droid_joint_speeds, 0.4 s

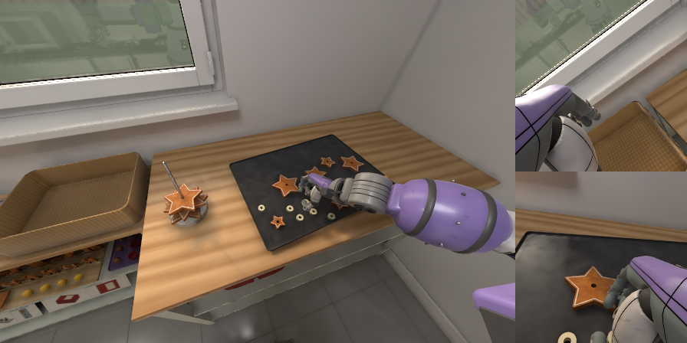R joints 48 68 -55 124 31 -46 80, 438 -187 44, 5 40 -91, 99 -12 0, 19, tips 16 23 106, 17 70 107, 6 44 74, -10 40 66. L joints 91 87 -41 105 80 -86 26, 441 447 345, 0 -1 -100, -99 -17 0, 96, tips 15 12 123, 21 -106 124, 4 -106 125, -13 -107 122. Torso joints 477. Base. Camera 142 -10 507, 68 -9 -73, -13 -99 0

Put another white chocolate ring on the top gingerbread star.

[-0.31, 0.25, 0.13, 0.08, -0.35, 0.07, 0.53, 0.81, 0.000, 0.000, 0.000, 0.000, 0.000, 0.000, 0.000, 0.000, 0.000, 0.000, 0.000, 0.000, 0.00, 0.00, 0.00, 0.00, 0.00, 0.00, 0.00, 0.00, 0.000, 0.000, 0.000, 0.000, 0.000, 0.000, 0.000, 0.000, 0.000, 0.000, 0.000, 0.000, 0.000, 0.000, 0.000, 0.000]
